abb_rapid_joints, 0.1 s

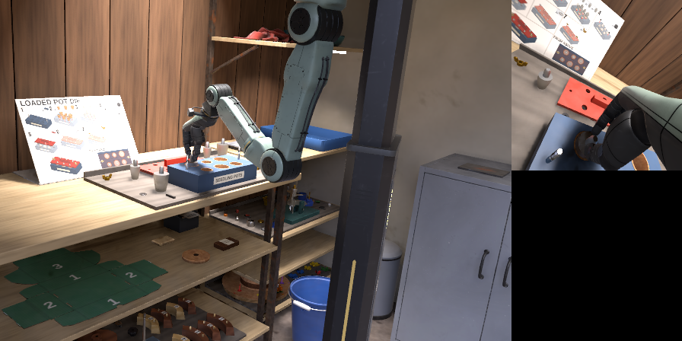R joints 27 5 120 -5 -88 6, 523 -227 110, 0 0 -100, 82 -58 0, 8, tips 20 37 148, 21 74 150, 8 54 76, -13 52 67. Torso joints 703. Base. Camera -223 1355 528, 29 -92 -25, -94 -32 8
MoveAbsJ [27.4,4.6,120.3,-4.7,-88.0,6.3], vmax, fine, tool0;
g_MoveTo 8.0;
Set_thumb [20.2,37.0,148.1];
Set_index [20.9,74.3,150.1];
Set_middle [8.0,53.8,75.7];
Set_ring [-13.5,52.1,67.1];
Set_torso [703.3];
Set_base [0.0,0.0,0.0];

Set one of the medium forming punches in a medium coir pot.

g_MoveTo 17.9;
Set_thumb [20.2,30.5,148.1];
Set_index [20.2,80.6,150.1];
Set_middle [8.0,52.7,83.0];
Set_ring [-13.4,50.4,73.5];
Set_base [-0.1,0.0,0.0];
